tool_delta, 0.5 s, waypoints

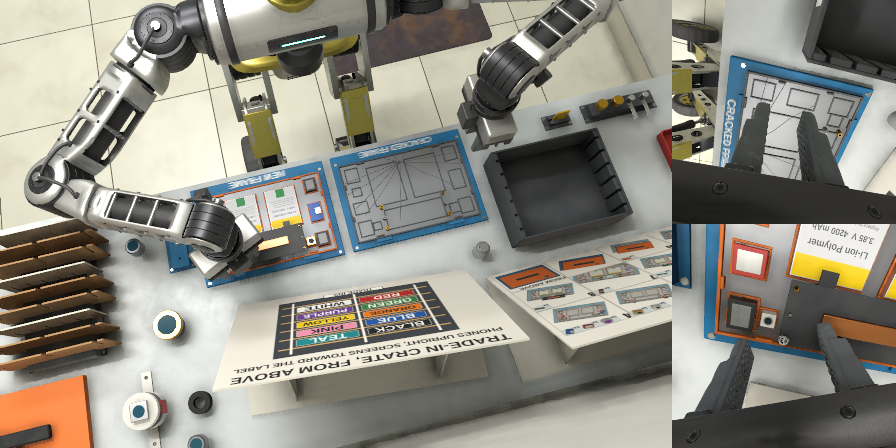R -196 961 223, 1 100 -1, 77 0 64, 56. L 225 878 426, 0 100 0, 24 0 -97, 25. Base. Camera 989, -2 96 29, 100 2 0

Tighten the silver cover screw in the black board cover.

R500500500500500500488 L500500500500500500500 B500500500
